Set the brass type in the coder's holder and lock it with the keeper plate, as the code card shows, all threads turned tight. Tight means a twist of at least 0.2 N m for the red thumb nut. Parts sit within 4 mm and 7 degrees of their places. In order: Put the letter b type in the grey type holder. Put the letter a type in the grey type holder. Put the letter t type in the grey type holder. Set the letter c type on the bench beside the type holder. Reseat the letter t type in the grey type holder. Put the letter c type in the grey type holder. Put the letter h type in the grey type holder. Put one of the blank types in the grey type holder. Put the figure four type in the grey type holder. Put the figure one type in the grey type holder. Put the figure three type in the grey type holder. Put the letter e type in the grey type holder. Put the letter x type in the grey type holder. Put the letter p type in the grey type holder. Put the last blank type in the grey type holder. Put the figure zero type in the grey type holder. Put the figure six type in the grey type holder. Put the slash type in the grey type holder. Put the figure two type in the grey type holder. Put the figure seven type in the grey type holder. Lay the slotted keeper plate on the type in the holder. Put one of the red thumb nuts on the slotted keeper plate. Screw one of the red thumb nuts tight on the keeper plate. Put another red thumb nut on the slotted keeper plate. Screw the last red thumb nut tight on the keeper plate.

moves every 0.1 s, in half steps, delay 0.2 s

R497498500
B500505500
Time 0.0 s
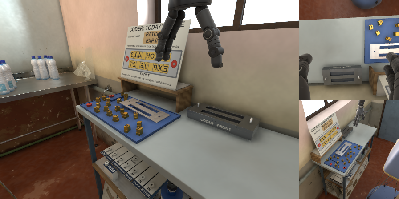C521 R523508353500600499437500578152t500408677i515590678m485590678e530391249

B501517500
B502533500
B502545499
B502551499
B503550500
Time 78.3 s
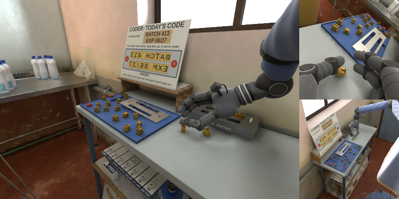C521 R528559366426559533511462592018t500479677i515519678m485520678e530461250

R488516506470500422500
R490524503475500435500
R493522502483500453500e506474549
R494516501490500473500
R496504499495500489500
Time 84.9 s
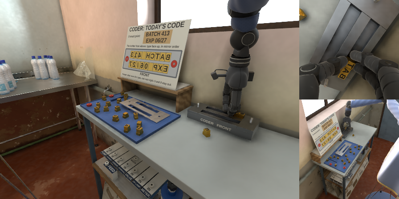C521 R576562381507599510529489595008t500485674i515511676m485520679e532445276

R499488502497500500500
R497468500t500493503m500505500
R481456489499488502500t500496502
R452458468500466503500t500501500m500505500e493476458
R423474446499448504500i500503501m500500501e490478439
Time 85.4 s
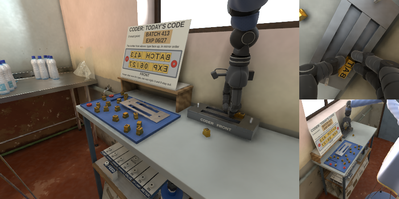C521 R576560381507599509528489595015t500479676i515513676m485520678e532444275

R408486436500438507500t500501500i500505502m500497500e489488430
R408498436497432508500i500505502m500496500e490498439
R416506442496428509500i500504501e492496457
R430516454496428509500
R448530467494432508500
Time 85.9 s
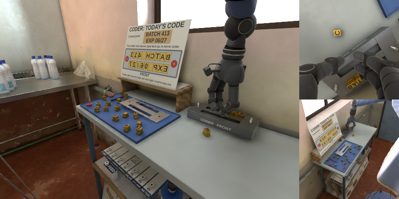C521 R560555369500599510490490599017t500480676i515516677m485523679e529439259

R467536481495444506500
R484534491496462505500
R492524497498478503500t500499500
hold
hold
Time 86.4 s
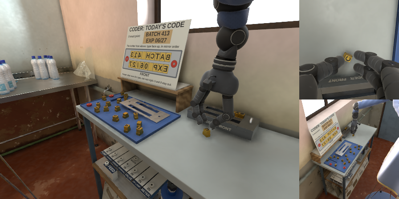C521 R547563359489599503436490576018t500479676i515519678m485521678e529440257

hold
hold
R500508500
R500520500498498499500e503506512
R499524502
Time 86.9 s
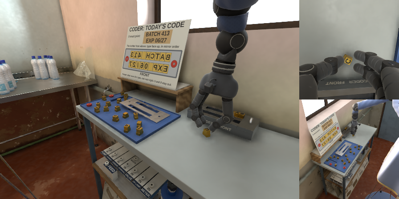C521 R546564359488599502433490574019t500478677i515519678m485521678e529440258

R498518503
R497512500
R496506499t500504500i500497500m500495499
R497502500t500505500i500496500m500494499
Rm500494500
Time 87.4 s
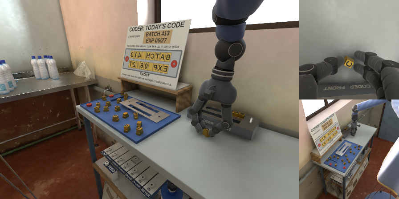C521 R547569359489599501432491573019t500478677i515519678m485521678e530441261

Rt500501500i500501500m500500501
Rt500503498i500499499m500498499
Rt500506497i500497498m500496497
R497494500t500508497i500495498m500493497
R496474499t500506498
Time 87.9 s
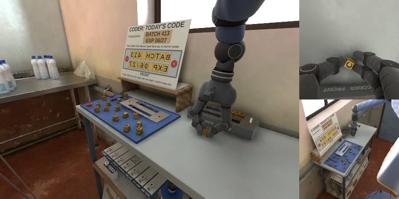C521 R547570359489599502432491573013t500482677i515516678m485517679e530442261

R499450502501504498500
R514428515504522498500t500505498i500498500m500492497
R531420532508542499500e495484486
R554436554511560495500e499492502
R571464572513572492500e505506524
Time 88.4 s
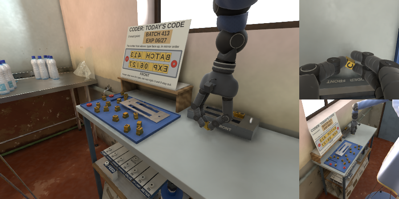C521 R548562361490599504437491577008t500484675i515512676m485517678e529439258

R574486579513578489500
R569496572512578487500
R554506559511572485500
R540514544508564486500e509522536
R520524527505542489500e506516529
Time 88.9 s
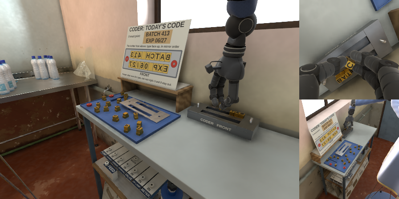C521 R566553378504599516494484599007t500484675i515511676m485517678e530440264

R506526512503520492500e505520514
R499518502e503518502
hold
hold
hold
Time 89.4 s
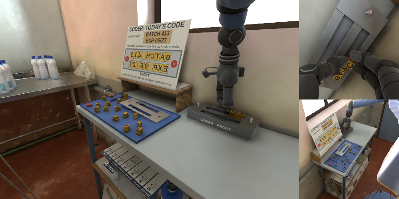C521 R572559385516597517525480595007t500484675i515511676m485517678e531444269

R501500496503502502500
R504504491505504506500
R504506491
R501504496
R496502499
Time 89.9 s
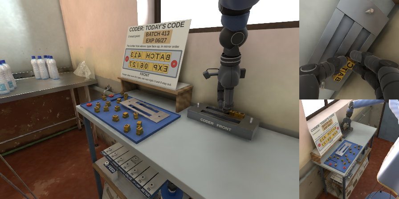C521 R572559384515597518526479594007t500484675i515511676m485517678e531445267

hold
R497500500496500505500
R500500500491500509500
R500502503489500512500m500491497
R502504504487502511500
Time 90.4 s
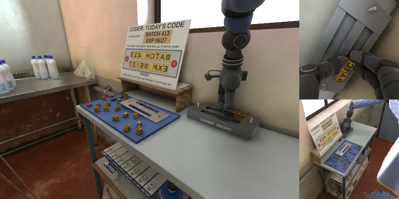C521 R573561383514597519527478594007t500484675i515511676m485517678e532446268

R500502503491504509500t500505499
R502500501495504504500t500504499m500490497
Rm500491497
hold
hold
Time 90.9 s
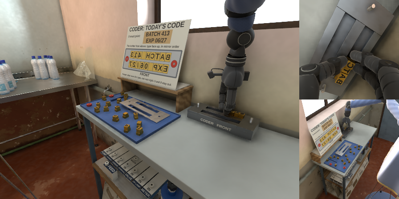C521 R574562384505599511530488595007t500485675i515511676m485518678e532445277

R498502499t500502499m500496498
Rt500501500m500499500
Rt500498500i500502500m500501500
Rt500496500i500503500m500502500
Ri500503500m500502499
R500500500
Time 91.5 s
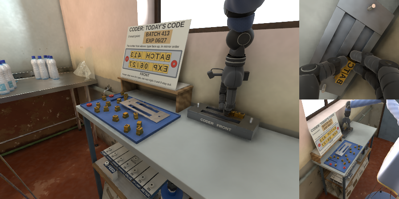C521 R574562384506599510531488594007t500485675i515511676m485519679e532445277

Rt500497501
Rt500497502i500501500m500503500
R497488500t500496502
R496466499m500504500
R471454489499500502500e496480485
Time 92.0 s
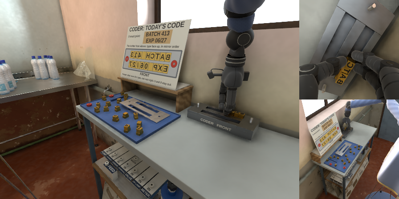C521 R574562383506599511531488594010t500484674i515514676m485519678e532446276

R428462470t500501500e493478458
R399480466499488502500t500500499i500502501m500499500
R394492482499468502500t500499500i500504501m500498500
R399496503499450502500i500504501
R404498517499438502500i500504501m500498500
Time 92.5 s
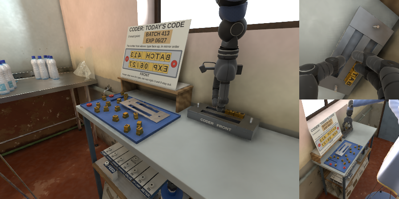C521 R561555379505599510528489595015t500481676i515515676m485522678e531441268

R405498522498430503500i500502501e500488517
R405496525498424503500e500484527
R407494526499420502500i500501501e500484534
R407498529499416502500e501488543
R406498531498412503500e500484554
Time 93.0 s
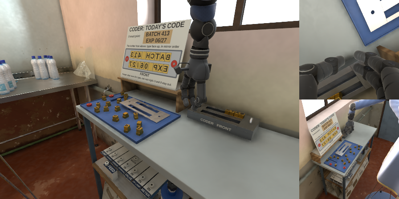C521 R538555381499599510479490597017t500480676i515519677m485520678e530438269

R408498532498410503500e497480565
R409496533496408502500e497478569
R409496533497406500500e492476579
R406498533497404500500e489474586
R408498532497402500500e485472588
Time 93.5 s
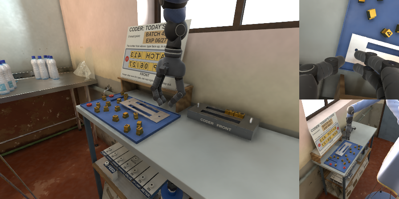C521 R512555389491600504412490546018t500480676i515520678m485520678e529432284

R406498533497402500500e479470596
R407498533498402499500e474470597
R405496532498404499500e469468596
R406498531498404499500
R408498532498406499500
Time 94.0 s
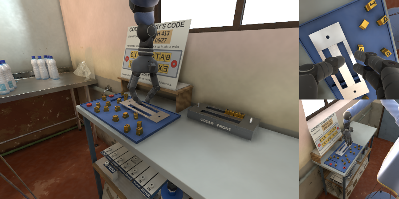C521 R490555397492599494406490468018t500480676i515520678m485520678e524423309

R408498532500408497500
R409496530500410497500e454472590
R413498528500414497500e451472585
R418500524498418499500e452476576
R428502522500424500500
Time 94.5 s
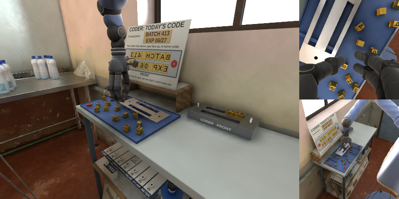C521 R464555406503599490472491404018t500480676i515520678m485520678e513415335

R443508518501428498500
R456520513501432498500
R471526509501444498500
R485526504502458501500e497514515
R492520501502474501500e500508507
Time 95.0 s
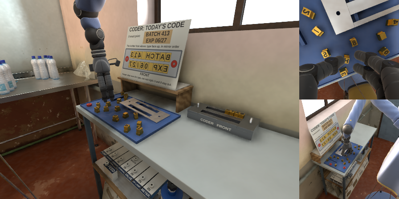C521 R447557411510599494540490409018t500480676i515520678m485520678e501411352

Re502506501
R497500500500498500500
hold
hold
hold
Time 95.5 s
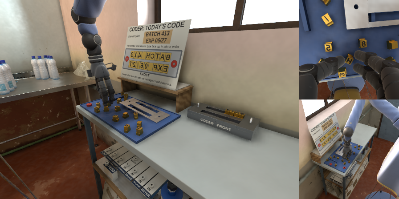C521 R445562412511599497559491420018t500480676i515520678m485520678e500412355

hold
R498498499
hold
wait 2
R498510499
R498520499
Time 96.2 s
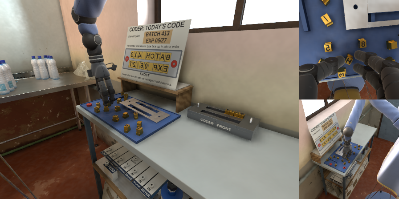C521 R446562411511599497559491420018t500480676i515520678m485520678e501412355

R498524499
R498520499
R497514500
R497508500t500503501i500495500m500497501
Rt500504501m500496501
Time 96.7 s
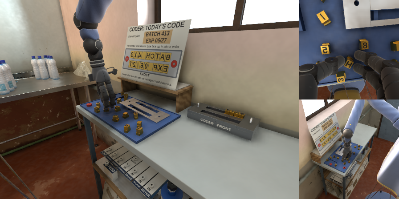C521 R446567411511599497559491420018t500480676i515520678m485520678e501416356

Rt500504500i500495500m500495500
Ri500498499m500498499
R497494500t500505498i500496499m500496498
R497474500t500508497i500494498m500494498
R504454498t500509497i500494498m500492498
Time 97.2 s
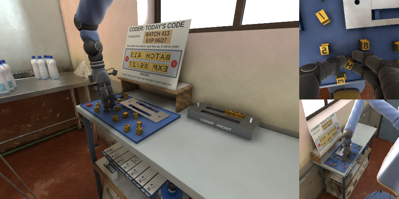C521 R446568411511599497559491420010t500483677i515515678m485516678e501417357

R536454484501504498500
R575470468500510500500i500497499m500491497e532476425
R605484458500516500500m500490496e545490407
R616492456500518500500e549502402
R618498453498520499500t500505498m500491497e549510402
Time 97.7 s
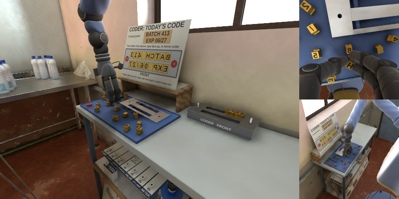C521 R454560408511599497556491418004t500486676i515509676m485517679e505411347

R617496454498520499500m500492497e541508406
R617496454498522499500t500504498i500501500e535508407
R619496453500524497500i500501501e531508409
R619496453501524498500t500504499e526510413
R619496453501522498500t500506498m500491497e527520416
